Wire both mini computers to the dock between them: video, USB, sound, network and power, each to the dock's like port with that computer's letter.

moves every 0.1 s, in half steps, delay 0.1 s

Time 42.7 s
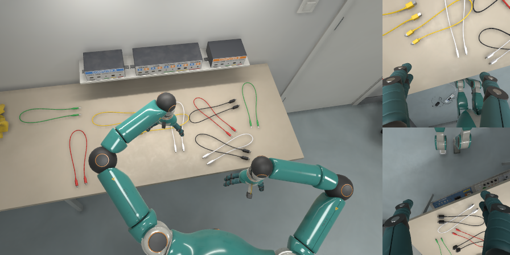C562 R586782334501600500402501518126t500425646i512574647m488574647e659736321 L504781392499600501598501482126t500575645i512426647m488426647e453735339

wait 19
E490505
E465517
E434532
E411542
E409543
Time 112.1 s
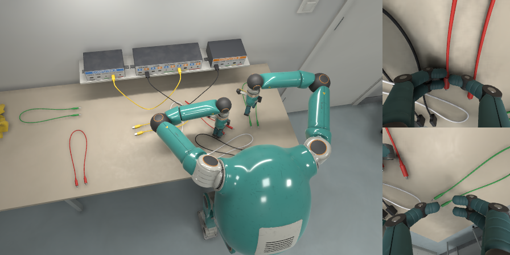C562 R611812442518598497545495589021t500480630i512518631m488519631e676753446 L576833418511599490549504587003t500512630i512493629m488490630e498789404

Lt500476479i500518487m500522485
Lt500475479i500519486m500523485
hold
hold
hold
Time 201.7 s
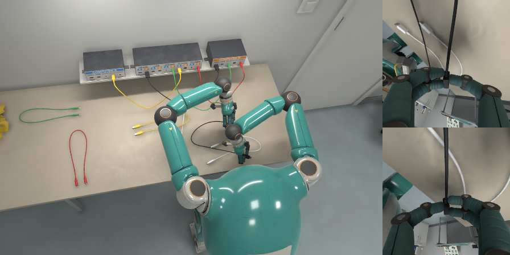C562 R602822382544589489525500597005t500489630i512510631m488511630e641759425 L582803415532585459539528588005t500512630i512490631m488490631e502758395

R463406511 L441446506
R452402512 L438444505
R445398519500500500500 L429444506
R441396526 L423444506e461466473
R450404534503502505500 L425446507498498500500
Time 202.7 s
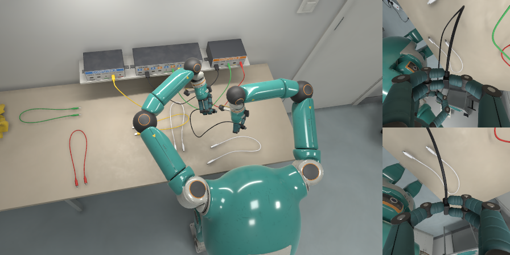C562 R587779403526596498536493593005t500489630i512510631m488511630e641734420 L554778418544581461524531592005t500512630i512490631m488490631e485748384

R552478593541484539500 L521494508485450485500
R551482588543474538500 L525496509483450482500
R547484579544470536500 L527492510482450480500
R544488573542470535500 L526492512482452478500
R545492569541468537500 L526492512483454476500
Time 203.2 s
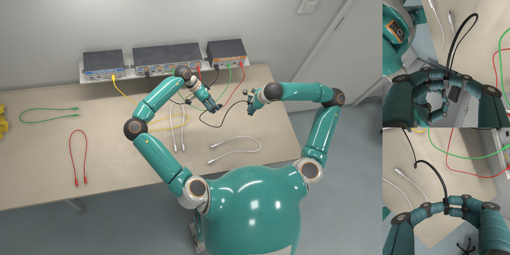C562 R599773428487592536524468592005t500489630i512510631m488511630e676737415 L561776421571566477487545588005t500512630i512490631m488490631e476751377

R546494563543470538500 L528492512481456474500
R546492555543472538500 L530490514479458473500
R545494548542472535500 L530490514478462471500
R544494542540474535500 L528490514478466469500
R542494535538476533500 L527490516478468469500
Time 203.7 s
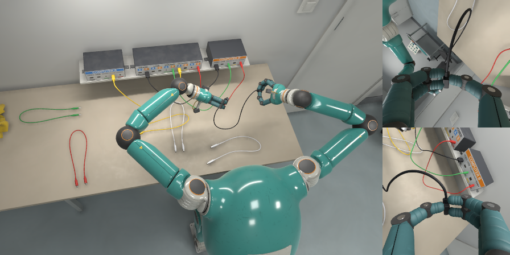C562 R611771444446561558517441579005t500489630i512510631m488511630e711746391 L570773425590543498470567568005t500512630i512490631m488490631e469756370

R539494531537476530500t500524479i500477484m500479486 L527490516480470471500
R528496520526482520500 L520494510486480479500
R516496510516490512500 L511496506492490488500
R509498506511494508500 L507498506494494491500
R509498506509496506500 L507498504495494493500
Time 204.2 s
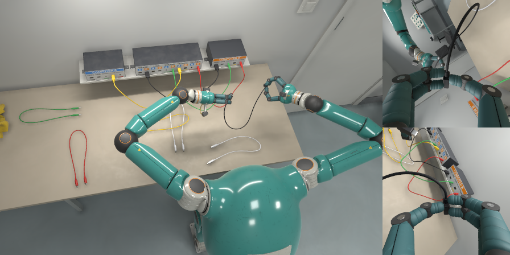C562 R619769450427533560518425564005t500489630i512510632m488511630e720741369 L576770429596524512473582551005t500512630i512490631m488490631e467762368

R509498504507496506500 L507498504495494493500
R513496507509496506500e498486489 L507498504495494493500
R514498509509496506500e495476487 L507498504495494493500
R507502504507494504500e487470493 L505498503495494493500
R504500503507494504500e491478496 L505498503495494493500
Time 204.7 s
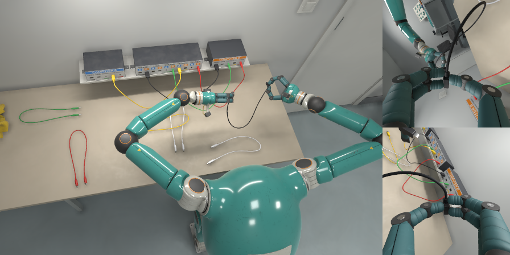C562 R622768452423525559520421558005t500489630i512510632m488511630e719736366 L578770430597518517476586546005t500512630i512490631m488490631e467763368

R504502501507492506500 L507498504495494495500
R517500506515490507500 L513496507490490490500
R541496509532482511500 L528492512482480478500
R560496508547474510500 L539490516474470470500
R567496502552468505500 L543490521470466467500
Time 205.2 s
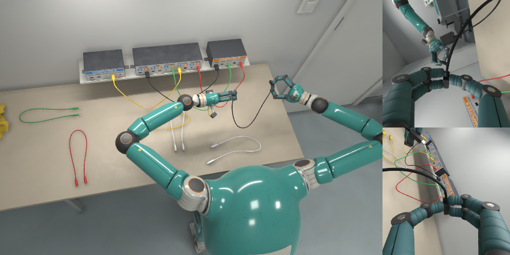C562 R630768453414506551518411541005t500489630i512510632m488511630e719735366 L584768433595506530485594530005t500512630i512490631m488490631e468767370

R569494494554468497500 L543488521472464470500
R566494487550470488500 L543490519473462472500
R556494485543474482500 L538490514478466477500
R541496488530482484500 L526496512483474484500
R524496493516490491500 L515496507489484492500
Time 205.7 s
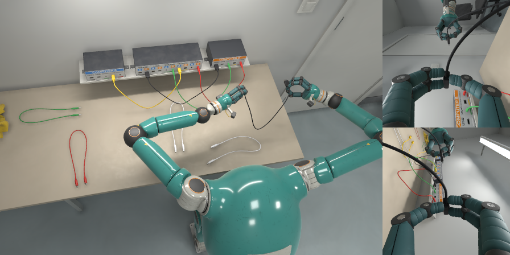C562 R646767450404499528502400504005t500489630i512510632m488511630e719736367 L594765438582495558503600506005t500512630i512490631m488490631e476768378

R511498498507494495500 L505500503
hold
hold
R498498500 L500498500
hold
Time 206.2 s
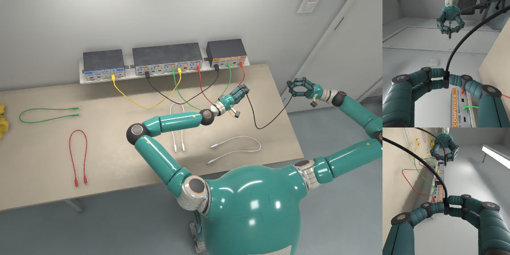C562 R647766450403500525500400501005t500489630i512510632m488511630e719736367 L595765439580495560504600504005t500512630i512490631m488490631e477768379

hold
hold
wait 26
B500501500
B501503500
B501506500
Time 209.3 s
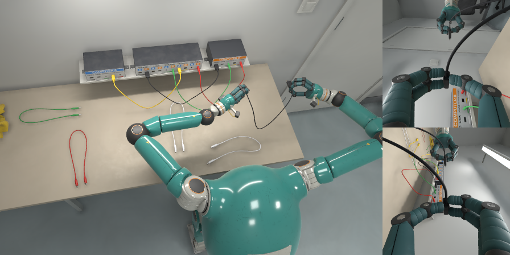C562 R647766450403500525500400501005t500489630i512510632m488511630e718736367 L594765438580495560504600504005t500512630i512490631m488490631e476768379

B501508500
B501509500
B501511500
B501514500
B502516500
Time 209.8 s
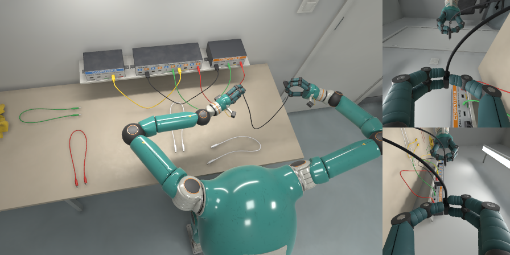C562 R642766449403500525500400501005t500489630i512510632m488511630e714736367 L590765438580495560504600504005t500512630i512490631m488490631e472768379

B502517501
R500500500 B502519501
B502521500
B502523500
B503524500
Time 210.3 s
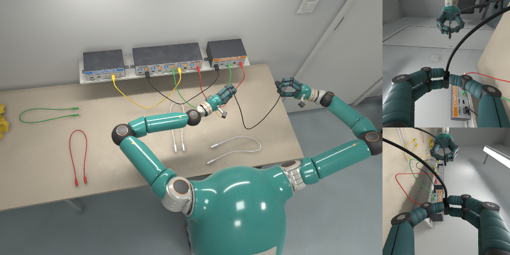C562 R632766448403500525500400501005t500489630i512510632m488511630e704736366 L579765437580495560504600504005t500512630i512490631m488490631e462768378

B503526500
B503528501
B503529501
B503530500
B504531500
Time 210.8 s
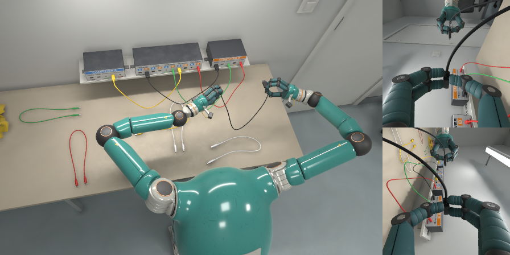C562 R616766447403500525500400501005t500489630i512510632m488511630e689736365 L563765435580495560504600504005t500512630i512490631m488490631e447768376

B504533501
B504534501
B504535500
B504536500
B504537501
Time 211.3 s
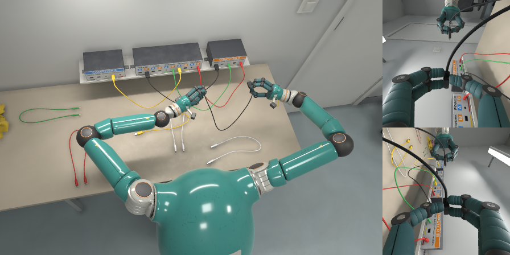C562 R595766445403500525500400501005t500489630i512510632m488511630e667736363 L542765433580495560504600504005t500512630i512490631m488490631e425768374

B504538501
B504538500
B504538500
B504539501
B504540501
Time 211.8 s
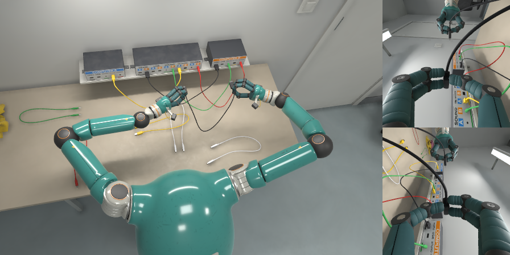C562 R576766443403500525500400501005t500489630i512510632m488511630e650736361 L523765431579495561504600504005t500512630i512490631m488490631e408768372

B504540501
B505540500
B505540500
B504541500
B504540501
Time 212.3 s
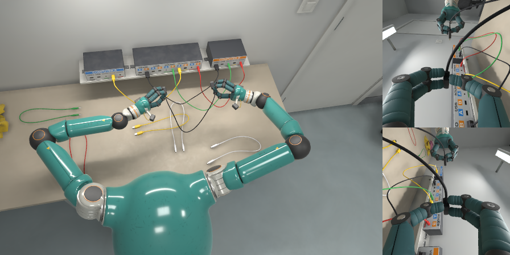C562 R553766441403500524500400501005t500489630i512510632m488511630e628736359 L501765429579495561504600504005t500512630i512490631m488490631e385768369

B504539501
B504539501
B504539500
B505538500
B504537501
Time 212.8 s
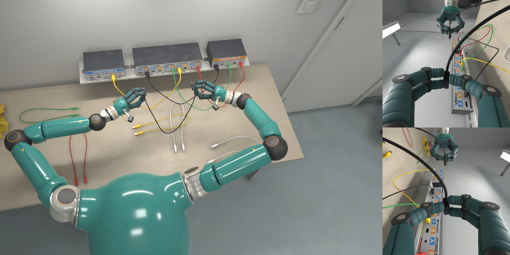C562 R531766438403500524500400501005t500489630i512510632m488511630e606736357 L479765426579495561504600504005t500512630i512490631m488490631e363768366

B504536501
B504535500
B504534500
B504534501
B503533501
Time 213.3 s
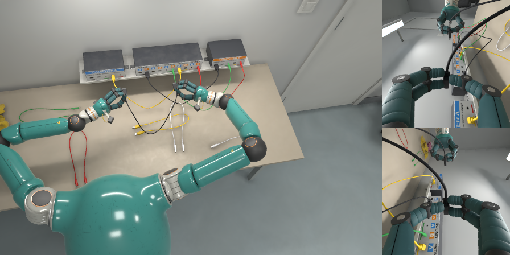C562 R511766436403500524500400501005t500489630i512510632m488511630e586736355 L459765424579495561504600504005t500512630i512490631m488490631e343768364

B503531500
B503529500
B503528501
B503527501
Lt500475479m500522485 B503525500
